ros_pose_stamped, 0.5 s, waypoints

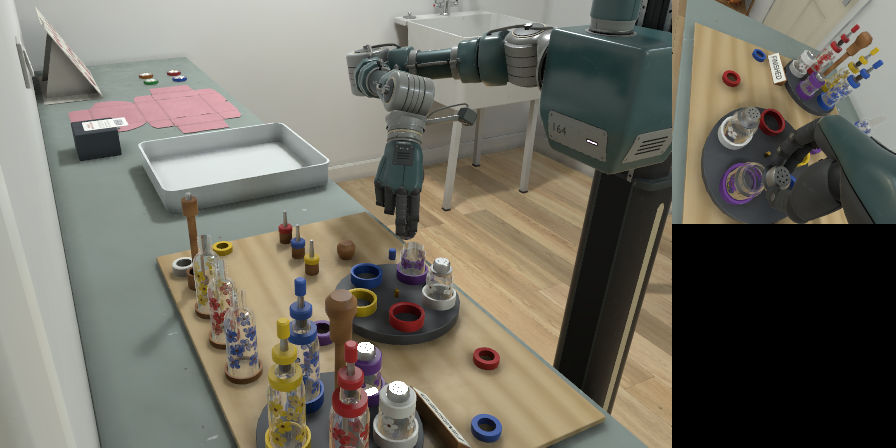R 417 -28 135, 0 0 -100, 58 81 0, 19, tips 15 29 125, 24 62 126, 6 64 125, -10 43 56, -22 42 51. Base. Camera 931 747 621, -39 -79 -47, -90 44 0
pose: {position: {x: 0.4169, y: -0.0281, z: 0.1345}, orientation: {x: -0.305, y: -0.952, z: 0.002, w: 0.000}}
gripper: {position: 0.0195}
thumb: {thumb_x: 0.0152, thumb_y: 0.0288, thumb_z: 0.1245}
index: {index_x: 0.0245, index_y: 0.0625, index_z: 0.1256}
middle: {middle_x: 0.0059, middle_y: 0.0640, middle_z: 0.1246}
ring: {ring_x: -0.0099, ring_y: 0.0433, ring_z: 0.0555}
little: {little_x: -0.0220, little_y: 0.0419, little_z: 0.0507}
base: {forward: 0.0000, left: 0.0000, turn_left: 0.000}

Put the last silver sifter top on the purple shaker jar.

pose: {position: {x: 0.4046, y: -0.0187, z: 0.1220}, orientation: {x: -0.305, y: -0.952, z: 0.001, w: 0.005}}
gripper: {position: 0.0045}
thumb: {thumb_x: 0.0173, thumb_y: 0.0429, thumb_z: 0.1209}
index: {index_x: 0.0223, index_y: 0.0546, index_z: 0.1236}
middle: {middle_x: 0.0059, middle_y: 0.0591, middle_z: 0.1225}
ring: {ring_x: -0.0100, ring_y: 0.0436, ring_z: 0.0553}
little: {little_x: -0.0213, little_y: 0.0411, little_z: 0.0506}
